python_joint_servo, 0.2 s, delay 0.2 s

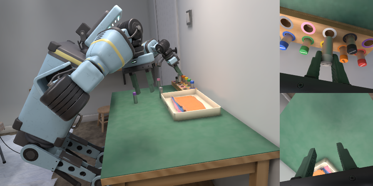R joints 143 79 -72 121 103 -115 -18, 398 -407 986, 14 -7 -99, -87 47 -16, 45. L joints 135 30 -89 83 -105 80 -125, 691 167 907, 47 0 -88, -1 100 0, 22. Torso joints 266. Base. Camera 331 -1109 1178, 7 96 -27, 99 -10 -11
right.servo_j([2.502, 1.381, -1.258, 2.115, 1.805, -2.008, -0.306])
right.gripper.move(0.045)
left.servo_j([2.356, 0.526, -1.555, 1.448, -1.841, 1.389, -2.190])
left.gripper.move(0.022)
torso.move(0.266)
base.move(0.000, 0.000, 0.000)

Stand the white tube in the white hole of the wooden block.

left.servo_j([2.341, 0.528, -1.561, 1.454, -1.853, 1.376, -2.183])
left.gripper.move(0.018)
